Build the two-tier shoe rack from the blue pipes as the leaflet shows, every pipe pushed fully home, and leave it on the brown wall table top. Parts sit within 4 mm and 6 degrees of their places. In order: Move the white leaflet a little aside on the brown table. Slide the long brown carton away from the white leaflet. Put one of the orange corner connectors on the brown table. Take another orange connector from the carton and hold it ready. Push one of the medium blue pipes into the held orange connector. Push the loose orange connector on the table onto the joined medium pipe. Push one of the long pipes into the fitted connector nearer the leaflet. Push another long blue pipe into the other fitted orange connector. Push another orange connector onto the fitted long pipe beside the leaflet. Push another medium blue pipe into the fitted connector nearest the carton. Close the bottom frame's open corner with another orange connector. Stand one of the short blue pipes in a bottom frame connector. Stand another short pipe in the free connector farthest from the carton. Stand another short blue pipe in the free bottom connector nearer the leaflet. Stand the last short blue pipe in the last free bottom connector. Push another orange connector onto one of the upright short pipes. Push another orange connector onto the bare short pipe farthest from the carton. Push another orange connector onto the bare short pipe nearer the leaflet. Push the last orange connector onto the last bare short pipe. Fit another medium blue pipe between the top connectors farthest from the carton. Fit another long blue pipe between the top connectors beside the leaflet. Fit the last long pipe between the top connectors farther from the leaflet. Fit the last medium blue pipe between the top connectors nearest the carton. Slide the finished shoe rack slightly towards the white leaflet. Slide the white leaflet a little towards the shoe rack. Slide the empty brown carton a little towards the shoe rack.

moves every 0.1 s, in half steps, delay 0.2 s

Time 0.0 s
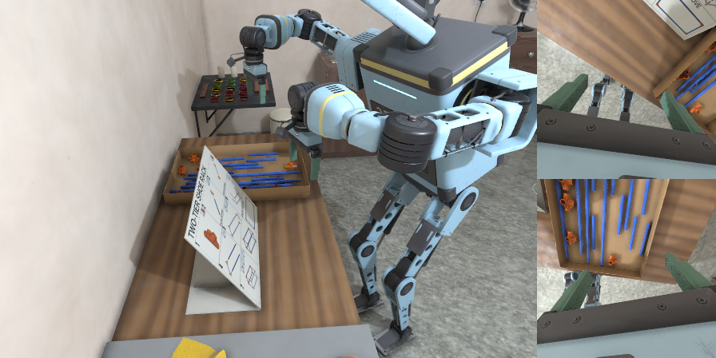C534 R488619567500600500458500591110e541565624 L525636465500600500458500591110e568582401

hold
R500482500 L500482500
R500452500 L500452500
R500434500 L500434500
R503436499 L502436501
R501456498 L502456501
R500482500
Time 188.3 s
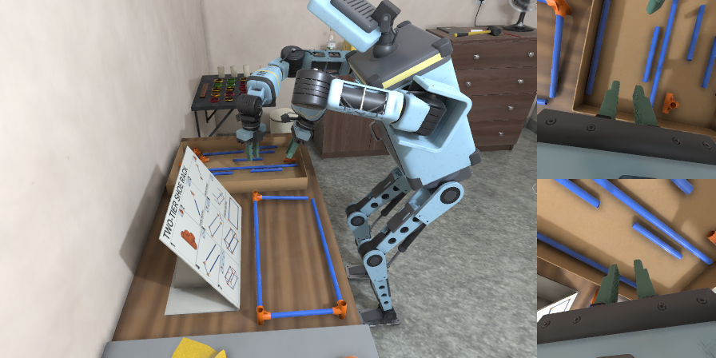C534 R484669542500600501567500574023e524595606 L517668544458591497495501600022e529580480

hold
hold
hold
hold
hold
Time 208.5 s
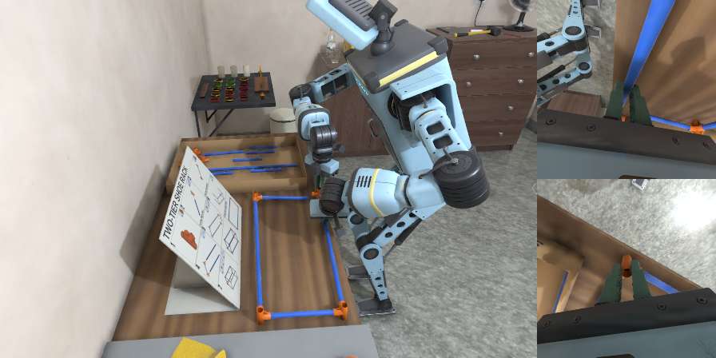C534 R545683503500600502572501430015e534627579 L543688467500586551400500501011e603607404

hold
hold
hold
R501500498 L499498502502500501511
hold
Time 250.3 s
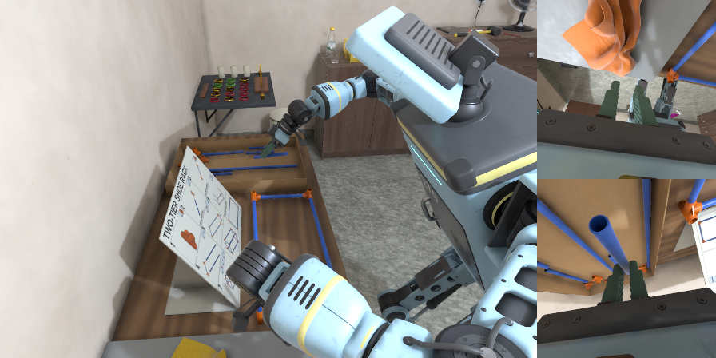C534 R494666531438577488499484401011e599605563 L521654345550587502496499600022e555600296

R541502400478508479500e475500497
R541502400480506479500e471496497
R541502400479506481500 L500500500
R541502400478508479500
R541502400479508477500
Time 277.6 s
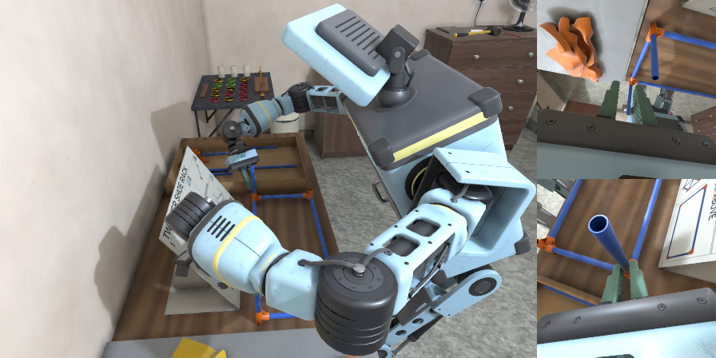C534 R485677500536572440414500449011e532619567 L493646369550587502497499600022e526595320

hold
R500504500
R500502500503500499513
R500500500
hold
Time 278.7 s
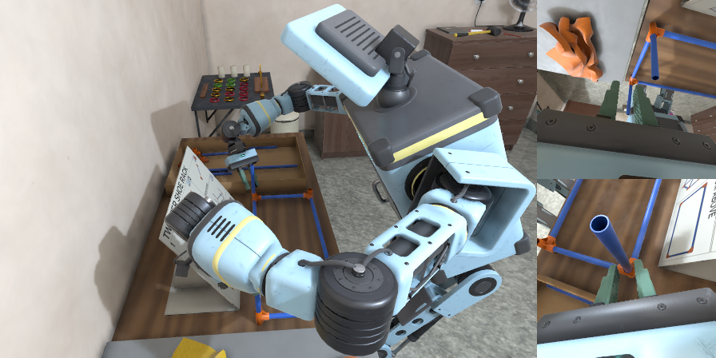C534 R484675502536572441414501448024e532617567 L493646369550587502497499600022e526595320

R490476558498476523500
R496488571496460537500
R499500579494452543500
R503506581495446545500
R503510581498444544500
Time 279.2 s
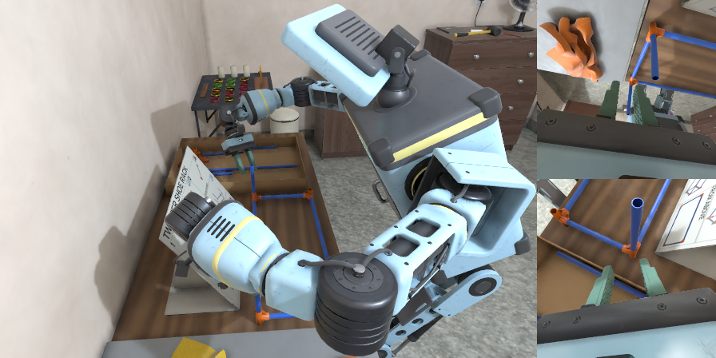C534 R481668517533578447431481430040e537614571 L493646369550587502497499600022e526595320

R503508581499442542500
R502508582497440540500
R502508582500440539500
R503508581501438537500e528488515
R503508581501438535500e527488515
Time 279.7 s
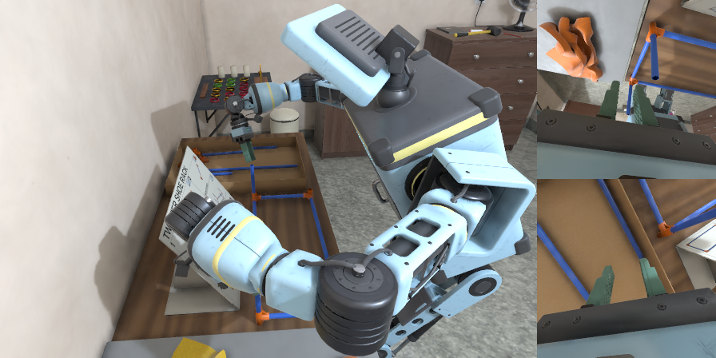C534 R482670540525588460489461408040e545612577 L493646369550587502497499600022e526595320

R501508580505436532500e527490513
R503508581506436530500
R501504582506434528500
R502506582509434527500
R503506581510434525500
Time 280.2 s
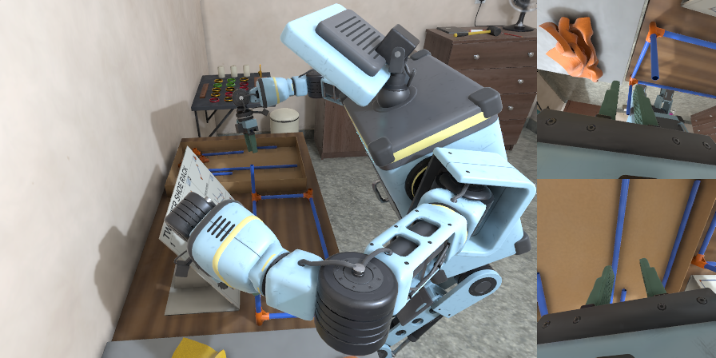C534 R483672560517595473548468418040e550610579 L493646369550587502497499600022e527595320

R503506581511432521500
R502506582512432520500
R501508582512432518500
R502512578514434514500
R504520568515442512500
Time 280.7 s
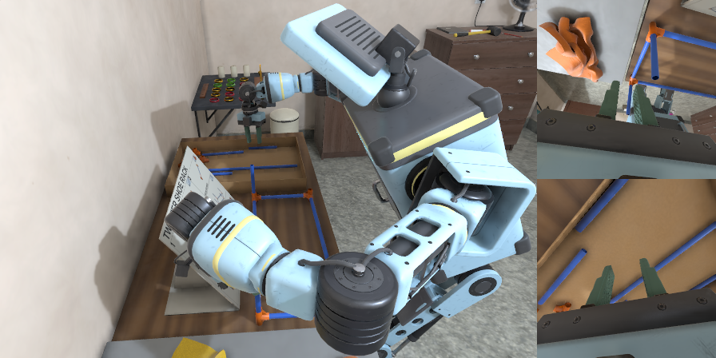C534 R483674585506599491595492469040e557609582 L493646369549587502497499600022e527595320

R502534544510464508500
R500542517506484502500
R499530504
R498510499500500500500
hold
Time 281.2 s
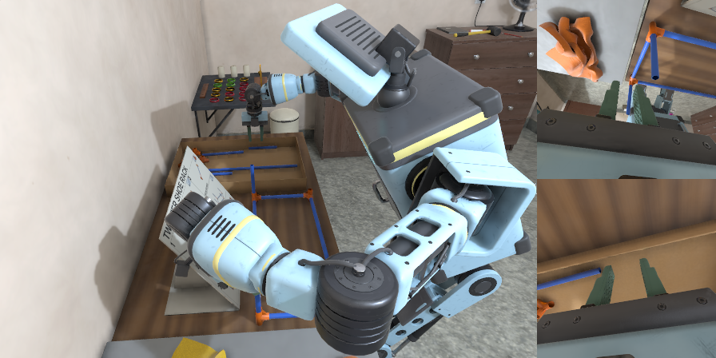C534 R484682597500600500600500505040e558611582 L493646369549587502497499600022e527595320

hold
R500514506
R499530514
R498532516
R499526513
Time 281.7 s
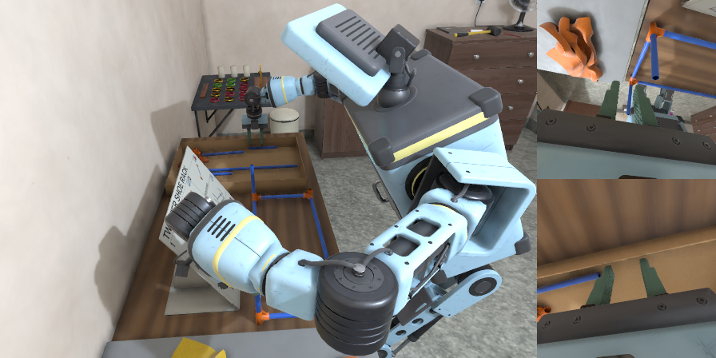C534 R484685598500600500600500504040e557611582 L493646369549587502497499600022e527595320

R500520506
R499516502
R500508494
R501508486
R502508484
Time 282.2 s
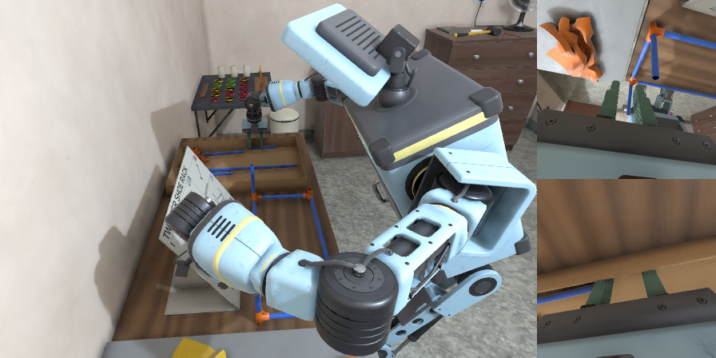C534 R483690600500600500600500504040e555614581 L493646368549587502497499600022e527595320

R503506482
R501498486
R501492492
R500492506
R499500519e494494498
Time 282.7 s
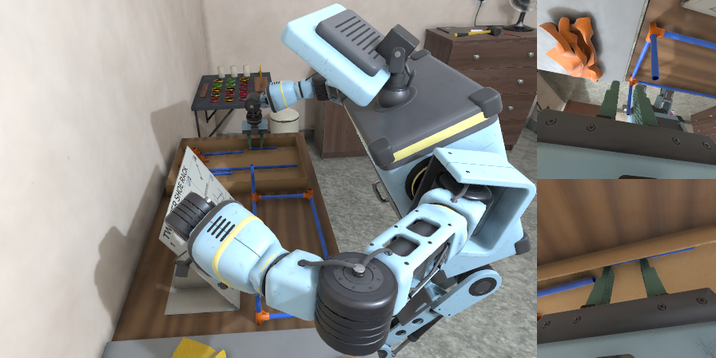C534 R483689596501600500600499504040e556613581 L493646369550587502497499600022e526595320

R499508519
R498512510
R500510496
R501508486
R501508481
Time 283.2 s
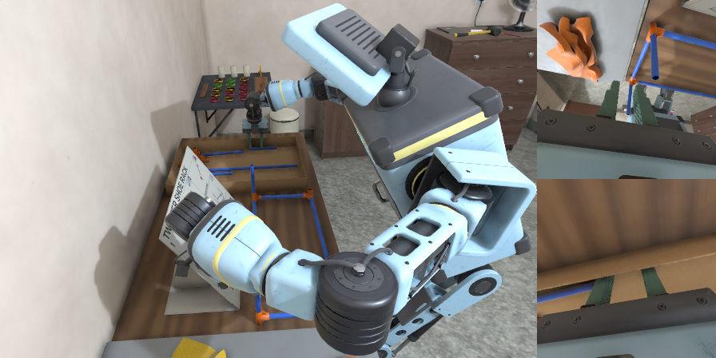C534 R483690599500600500600500504040e555613581 L493646368549587502497499600022e527595320

R501508481
R501508481
R501508481499500502500
R501506481
R500504483
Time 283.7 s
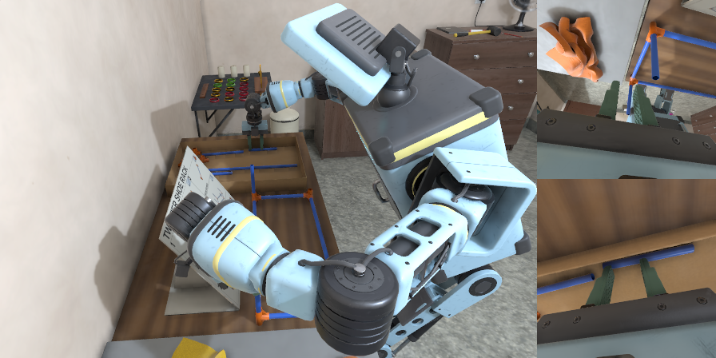C534 R484690594500600500600500504040e557612582 L493646368549587502497499600022e526595320

R500496494
R500490504
R500490506
hold
hold
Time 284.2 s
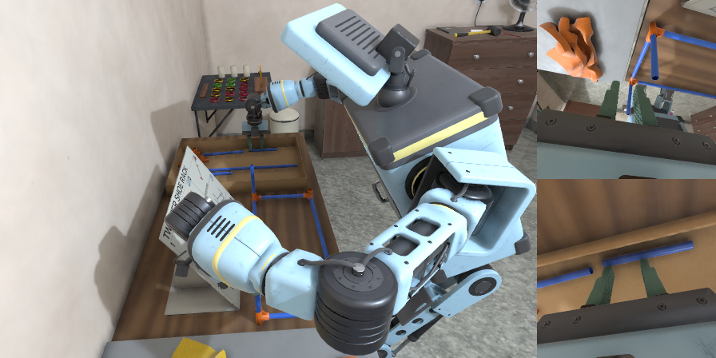C534 R484689593500600500600500504040e557612582 L493646369550587502497499600022e526595320

hold
R499504508
R499510514
R499512508
R500510500
R501508492
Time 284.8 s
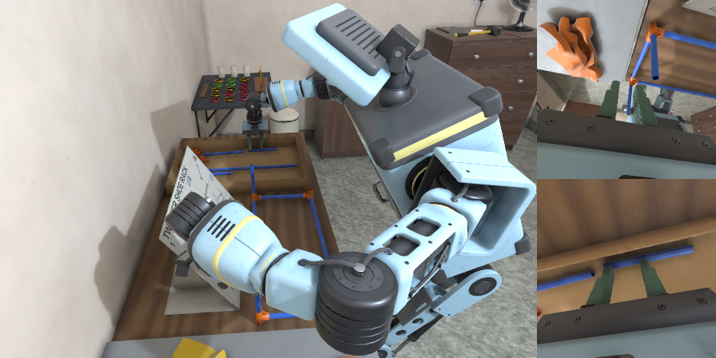C534 R483690595500600500600500504040e557612582 L493646369549587502497499600022e527595320

R502508484
R501508481
R501508481
R501508481
R503506482
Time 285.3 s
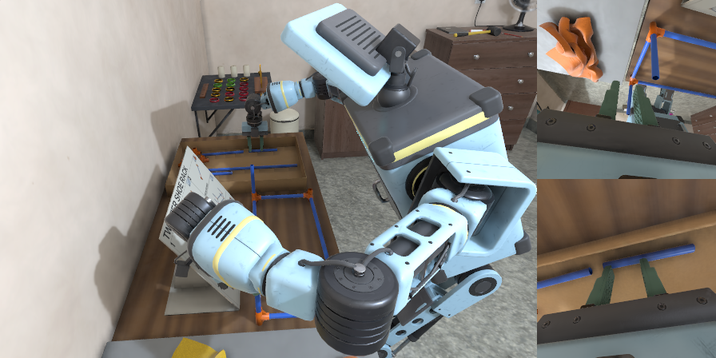C534 R484690591500600500600500504040e557612582 L493646368549587502497499600022e527595320

R502502484
R500494489
R499488504
R500492517
R500504517
